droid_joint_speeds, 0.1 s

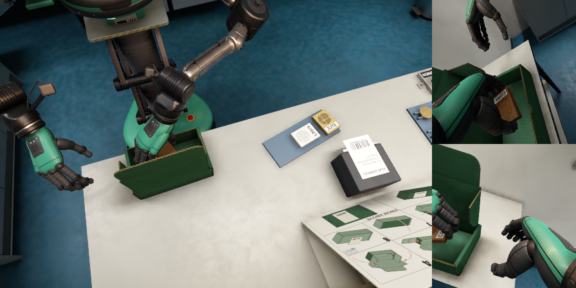R joints 62 64 -57 116 53 -53 63, 554 -170 974, 14 39 -91, 99 -5 13, 63, tips 15 8 124, 21 86 125, 4 85 126, -13 86 121, -28 89 109. L joints 71 30 -62 91 72 -67 -19, 549 9 939, 11 6 -99, -35 94 1, 70, tips 15 -5 124, 21 -90 125, 4 -90 125, -12 -89 122, -28 -88 109. Torso joints 251. Base. Camera 844 94 1565, -39 10 -92, 29 96 -2

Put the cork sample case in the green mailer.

[0.00, 0.00, 0.00, -0.01, 0.00, 0.00, -0.01, 0.35, 0.000, 0.000, 0.000, 0.000, 0.000, 0.000, 0.000, 0.000, 0.000, 0.000, 0.000, 0.000, 0.000, 0.000, 0.000, -0.29, -0.08, -0.08, -0.27, -0.11, 0.37, -0.30, 0.43, 0.000, 0.000, 0.000, 0.000, 0.000, 0.000, 0.000, 0.000, 0.000, 0.000, 0.000, 0.000, 0.000, 0.000, 0.000, 0.000, 0.000, 0.000, 0.00]
